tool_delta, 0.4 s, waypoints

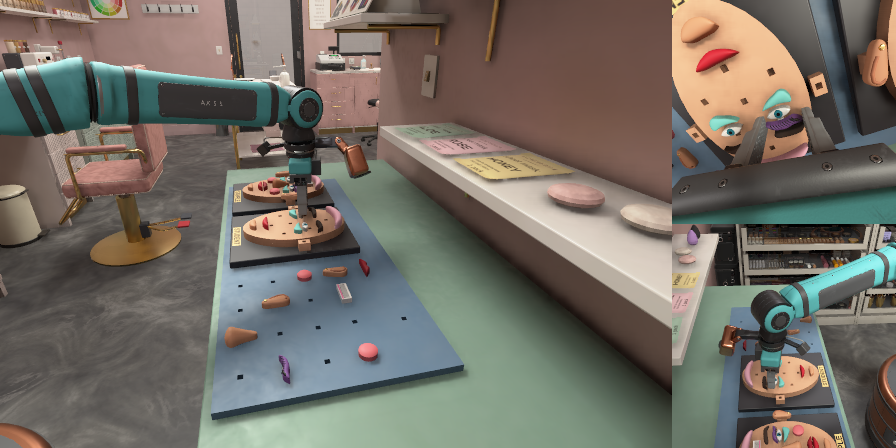R -80 346 820, 0 100 0, -5 0 100, 45. Camera 418, 0 43 90, 100 1 0

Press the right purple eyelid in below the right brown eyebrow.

R501500509500500500490
